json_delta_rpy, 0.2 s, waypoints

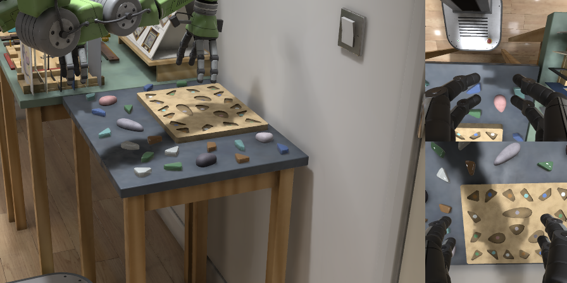R 492 -21 155, -15 0 -99, 0 100 0, 126, tips 18 -74 147, 18 74 147, -18 74 147, -18 -74 147. L 217 186 100, 1 0 -100, 0 100 0, 47, tips 18 32 147, 18 -31 147, -18 -31 147, -18 31 147. Base. Camera -178 -1640 757, 37 83 -42, 92 -40 2

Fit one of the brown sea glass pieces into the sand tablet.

{"right": {"position": {"x": 0.0, "y": 0.4, "z": -18.6}, "rotation": {"roll": 0.3, "pitch": -0.1, "yaw": 0.0}}, "left": {"position": {"x": -0.1, "y": 0.4, "z": -17.4}, "index": {"index_x": 0.0, "index_y": -0.4, "index_z": 0.1}, "middle": {"middle_x": 0.0, "middle_y": -0.4, "middle_z": 0.1}, "ring": {"ring_x": 0.0, "ring_y": 0.3, "ring_z": 0.1}}, "base": {"forward": -0.2, "left": -0.1, "turn_left": 0.0}}
